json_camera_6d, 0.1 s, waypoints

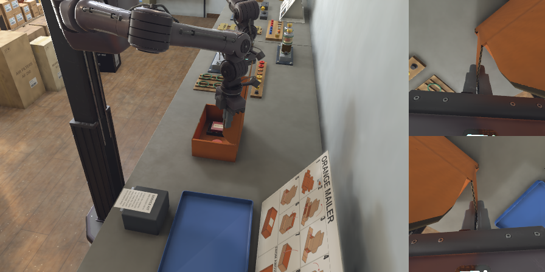R 77 -43 1109, -6 78 63, 49 57 -66, 2. L 144 -230 1348, -6 78 62, -81 33 -49, 2. Base. Camera 851, 1 -79 -62
{"right": {"position": [0.077, -0.043, 1.109], "rotation": [0.870, -0.269, 0.413, 0.490, 0.568, -0.661], "gripper": 0.002}, "left": {"position": [0.144, -0.230, 1.348], "rotation": [0.584, 0.535, -0.611, -0.810, 0.329, -0.486], "gripper": 0.002}, "base": [0.000, 0.000, 0.000]}

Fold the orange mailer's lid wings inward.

{"right": {"position": [0.072, -0.051, 1.120], "rotation": [0.969, -0.116, 0.220, 0.244, 0.613, -0.751], "gripper": 0.000}, "left": {"position": [0.130, -0.224, 1.340], "rotation": [0.773, 0.424, -0.471, -0.632, 0.457, -0.625], "gripper": 0.000}, "base": [0.000, 0.000, 0.000]}
